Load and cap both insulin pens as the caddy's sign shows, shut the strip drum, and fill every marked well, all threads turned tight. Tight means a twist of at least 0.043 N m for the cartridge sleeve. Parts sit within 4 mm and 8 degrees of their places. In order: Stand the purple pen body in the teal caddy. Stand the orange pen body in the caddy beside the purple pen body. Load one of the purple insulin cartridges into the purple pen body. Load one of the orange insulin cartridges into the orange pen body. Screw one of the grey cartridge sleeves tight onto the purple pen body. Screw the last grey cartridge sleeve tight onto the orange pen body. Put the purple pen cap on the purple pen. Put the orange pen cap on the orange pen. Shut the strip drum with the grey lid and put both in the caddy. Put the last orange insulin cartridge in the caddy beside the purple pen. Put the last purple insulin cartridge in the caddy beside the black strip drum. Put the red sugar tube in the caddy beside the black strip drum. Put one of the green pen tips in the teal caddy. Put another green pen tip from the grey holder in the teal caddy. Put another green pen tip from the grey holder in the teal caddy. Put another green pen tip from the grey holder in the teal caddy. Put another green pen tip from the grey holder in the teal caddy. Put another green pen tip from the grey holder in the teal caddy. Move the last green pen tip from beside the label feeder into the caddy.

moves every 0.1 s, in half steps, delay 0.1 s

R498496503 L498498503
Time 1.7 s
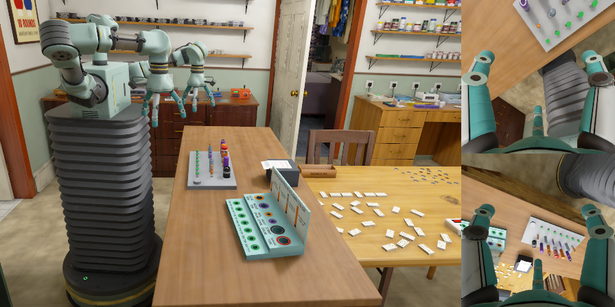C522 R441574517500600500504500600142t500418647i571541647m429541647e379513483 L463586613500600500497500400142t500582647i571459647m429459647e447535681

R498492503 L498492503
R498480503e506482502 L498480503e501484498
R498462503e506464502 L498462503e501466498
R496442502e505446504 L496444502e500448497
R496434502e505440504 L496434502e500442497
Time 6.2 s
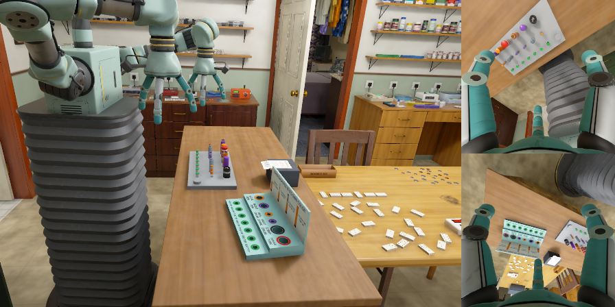C522 R457551453500600500501500600142t500418647i571541647m429541647e396490417 L476563550500600500500500400142t500582647i571459647m429459647e458512618

hold
L501506511500504500500t500498500i498501500m502501500
L506516525500510500500t500490500i491505500m509505500
L514528547500518500500t500488500i490506500m510506500
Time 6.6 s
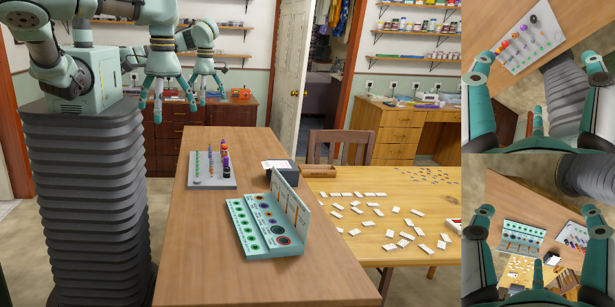C522 R457551453500600500501500600142t500418647i571541647m429541647e396490417 L477564551500600500498500400141t500578647i568461647m432461647e458512619

L519538563500526500500t500489500i490506500m510506500
L527552582500534500500t500493500i491505500m509505500
L531562593500540500500t500494500i490506500m510506500
L533568600498542499500t500495500i490506500m510506500
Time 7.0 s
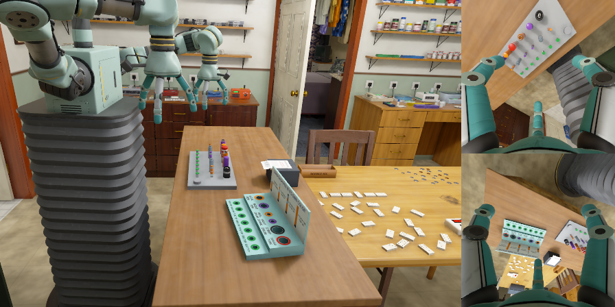C522 R457551453500600500501500600142t500418647i571541647m429541647e396490417 L481572564499600500479500402113t500566647i555468647m445468647e456517629

L534568601498544499500t500494500i490505500m510505500
L533568603500544500500t500493500i490506500m510506500
L534568601501544498500t500492500i490506500m510506500
L533570603501544498500t500492500i490506500m510506500
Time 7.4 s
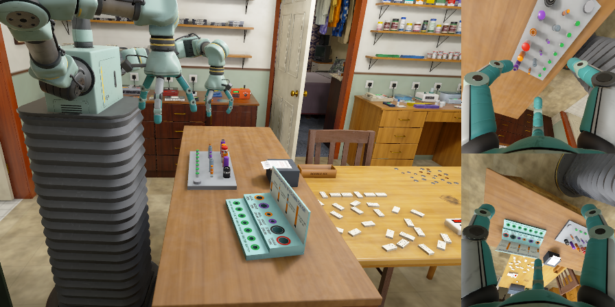C522 R457551453500600500501500600142t500418647i571541647m429541647e396490417 L488585581500600500455500411089t500558647i543475647m457475647e452523642

L534572601501542498500t500491500i490506500m510506500
L531580593500540500500t500491500i490506500m510506500
L527584582500534500500t500492500i489506500m511506500
L522582566500528500500t500488500i489506500m511506500
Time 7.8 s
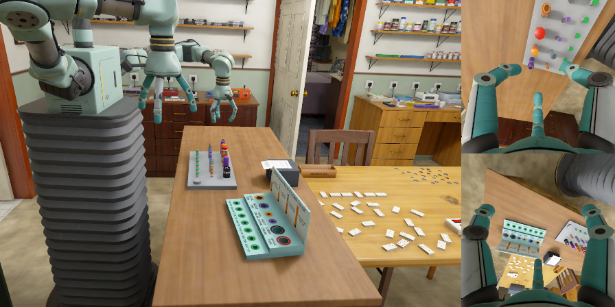C522 R457551453500600500501500600142t500418647i571541647m429541647e396490417 L494598597500600500435500424063t500547647i531482647m469482647e448530650

L516572551501522498500t500488500i490506500m510506500
L509558533501514498500t500487500i495503500m505503500
L503546518500508500500t500487500i496502500m504502500
L499526507t500497499i495503498m505503498
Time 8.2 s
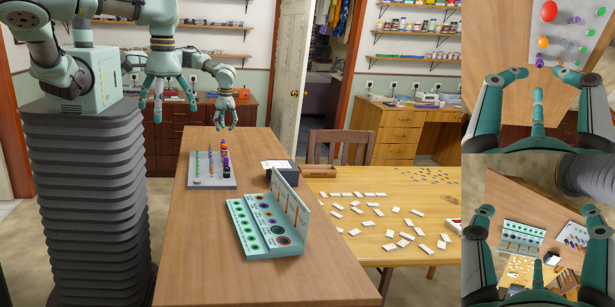C522 R457551453500600500501500600142t500418647i571541647m429541647e396490417 L496610604500600500427500431040t500531647i523487647m477487647e447536653

L499512502t500491496i486508494m514508494
Lt500497499i498501499m502501499
L497498500500500497500t500491498i493504497m507504497
Lt500501502i507496503m493496503
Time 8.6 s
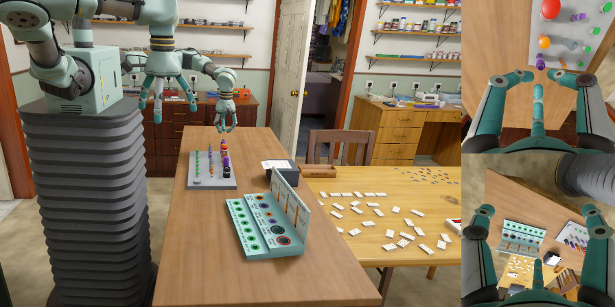C522 R457551453500600500501500600142t500418647i571541647m429541647e396490417 L496612604500600500427500432024t500524645i515491644m485491644e447537653

Lt500501501i502499501m498499501
L497496500500500500500t500502502i507496503m493496503
hold
hold
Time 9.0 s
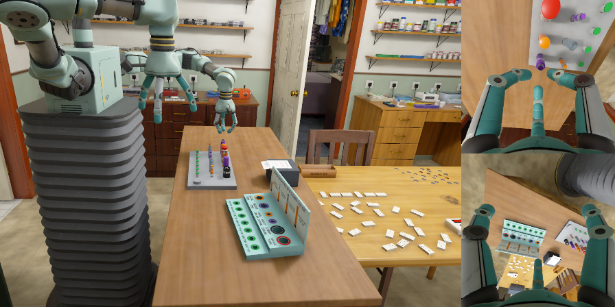C522 R457551453500600500501500600142t500418647i571541647m429541647e396490417 L496612604500600500427500432032t500525647i520488646m480488646e447537653

hold
L499498502
hold
hold
L497498500
hold
hold
hold
L496496502
hold
hold
L496496502
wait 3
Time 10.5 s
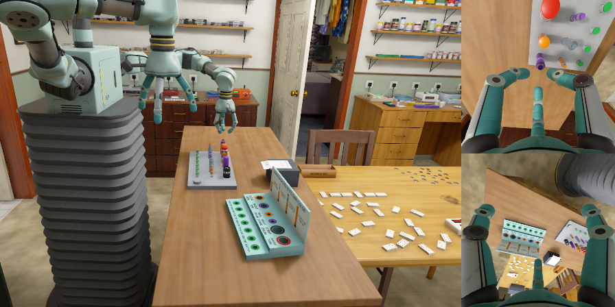C522 R457551453500600500501500600142t500418647i571541647m429541647e396490417 L496612605500600500427500432034t500525647i521488647m479488647e447537653

L494512498
L492526497
L489536494
L491538495
L492530497
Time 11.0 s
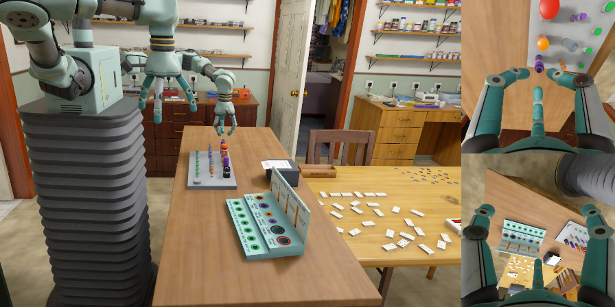C522 R457551453500600500501500600142t500418647i571541647m429541647e396490417 L495616604500600500427500432034t500525647i521488647m479488647e447540653

L496524499
L497520500
L497524500
L497528500
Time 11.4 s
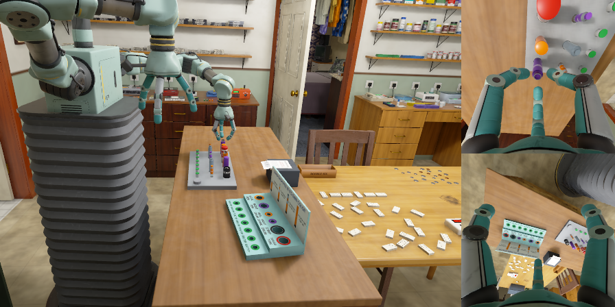C522 R457551453500600500501500600142t500418647i571541647m429541647e396490417 L495621603500600500427500432034t500525647i521488647m479488647e447543652

L496528502t500495500i496502500m504502500
L498524503t500494500i495503500m505503500
L499518502t500494500
L499510502t500494500i495503500m505503500
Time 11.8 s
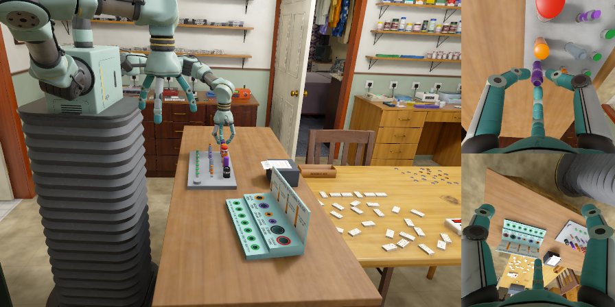C522 R457551453500600500501500600142t500418647i571541647m429541647e396490417 L495626604500600500427500432025t500520647i518490647m482490647e447546652

Lt500498499i497502499m503502499
Lt500494497i492505496m508505496
Lt500491496i488507494m512507494
Lt500489495i486508492m514508492
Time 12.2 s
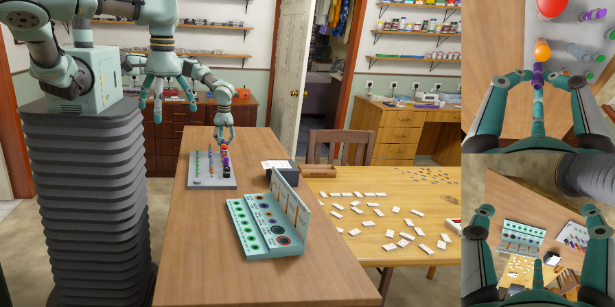C522 R457551453500600500501500600142t500418647i571541647m429541647e396490417 L495627604500600500427500432017t500516646i515492646m485492646e447546652

Lt500488495i485508492m515508492
hold
L497496500m515508492
L497486500
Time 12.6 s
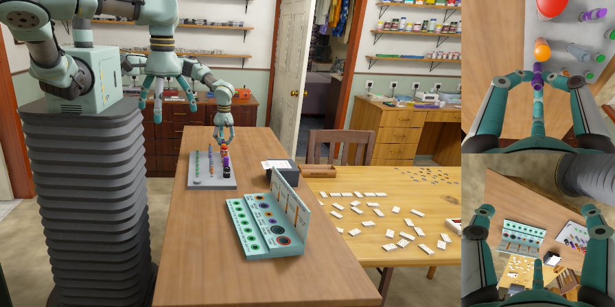C522 R457551453500600500501500600142t500418647i571541647m429541647e396490417 L495627604500600500427500432016t500515646i514492646m486492646e447546652

L497472500t500490495
L497452500
L497436500
L497416500t500491496i486506493m514506493
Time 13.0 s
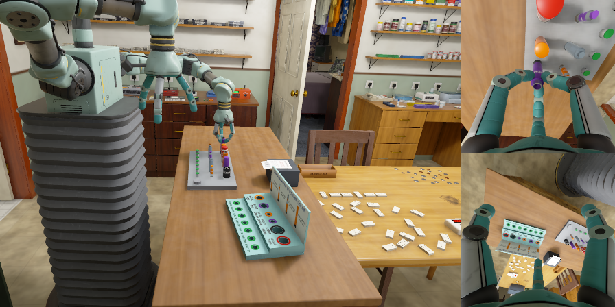C522 R457551453500600500501500600142t500418647i571541647m429541647e396490417 L495621604500600500427500432015t500514646i515493646m485493646e447542653

L497404500
L497404500
L497416500
L496436502
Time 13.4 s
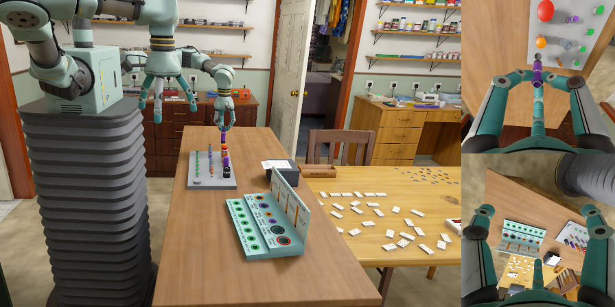C522 R457551453500600500501500600142t500418647i571541647m429541647e396490417 L495605603500600500427500432015t500514646i515493646m485493646e446533653

L498452503t500492496i486505493
L498472503m514505493
L499486502
L497494500t500493496i486504493
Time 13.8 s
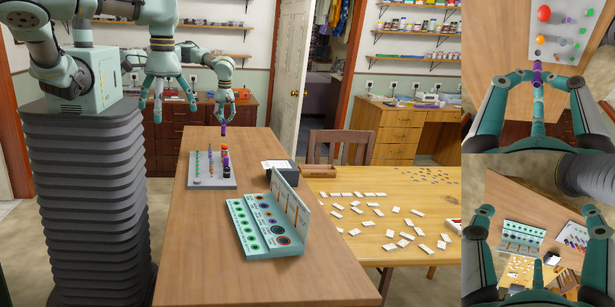C522 R457551453500600500501500600142t500418647i571541647m429541647e396490417 L495599604500600500427500432015t500514646i515493646m485492646e445530654

hold
hold
Lt500492496i484506492m516506492 B500498500
Lt500491496i482506491m517507491 B502493499
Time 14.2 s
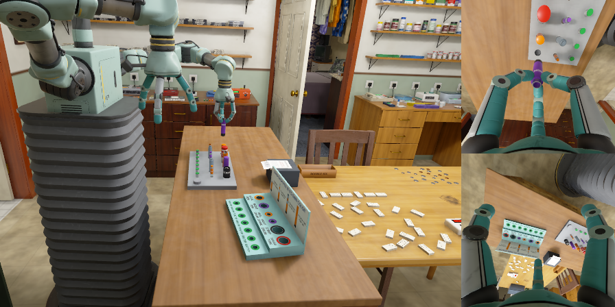C522 R457551453500600500501500600142t500418647i571541647m429541647e396490417 L495599603500600500427500432015t500514645i515492646m485492646e445530654

B504485497
B506477495
Lm517506491 B507469494
B509462492
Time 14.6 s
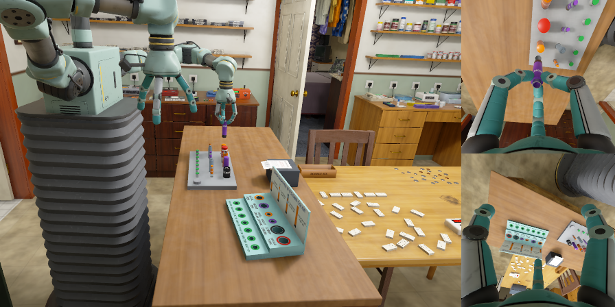C522 R458551445500600499502501600142t500418647i571541647m429541647e397490408 L497599594500600500426500433015t500514645i515492646m485492646e449530644

Lt500492496i483505492m517506492 B511455491
B512449490
B513444489
B514440488
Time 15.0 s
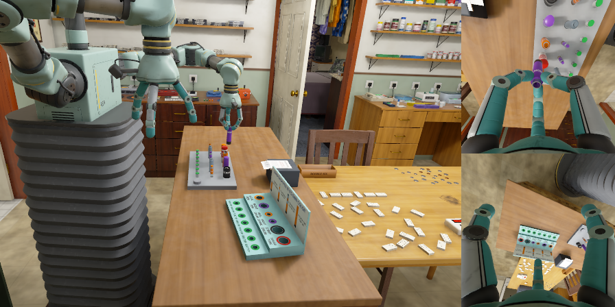C522 R460551421500600500505500600142t500418647i571541647m429541647e397490387 L503599570500600500424500435015t500514645i514492646m485492646e456530621

B515436487
Lt500493497i484505492m516505492 B516433486
B516432486
B516431486
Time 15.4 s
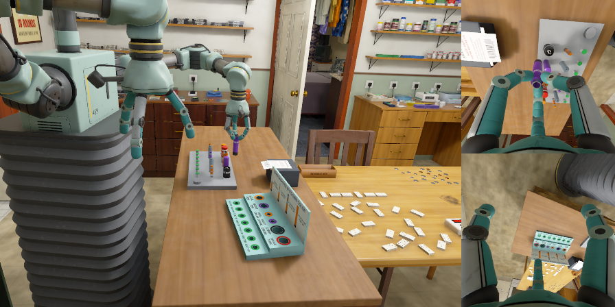C522 R461551391500600500509500600142t500418647i571541647m429541647e397490359 L510599537500600500422500438015t500514645i514492646m485492646e465530591

B516431487
Lt500494497 B516433487
B515436487
Lt500495498i485504493 B514439487
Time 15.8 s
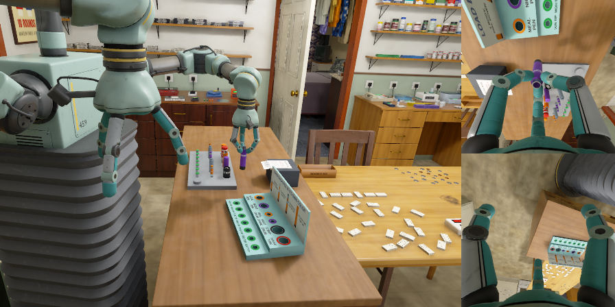C522 R461551359500600500513500599142t500418647i571541647m429541647e396490331 L516599504500600500419500441015t500514645i514492646m485492646e473530560

B513443488
B512449490
B511455491
Lt500495498m515504493 B510461492
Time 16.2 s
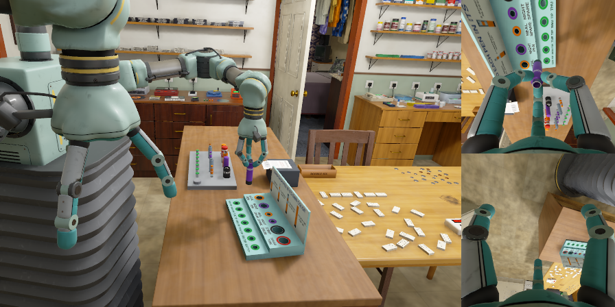C522 R460551334500600500516500599142t500418647i571541647m429541647e395490308 L519599477500600500418500443016t500514646i515492646m485492646e478530535

Lt500496498i485503493 B508468493
B506476495
Li486503493m514504493 B504484497
B502491499
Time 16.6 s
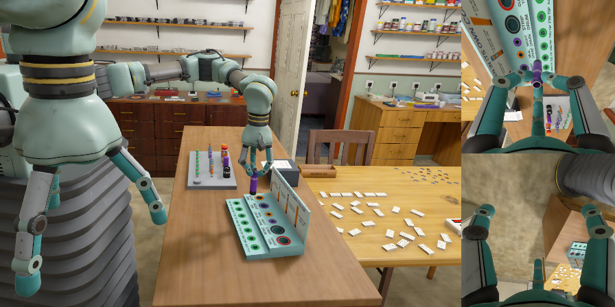C522 R460551322500600500517500599142t500418647i571541647m429541647e394490299 L521599465500600500417500444016t500514646i514492646m485492646e480530524

hold
Li484504493m516504493
Lt500495498i483504492m517505492
Lm516505492
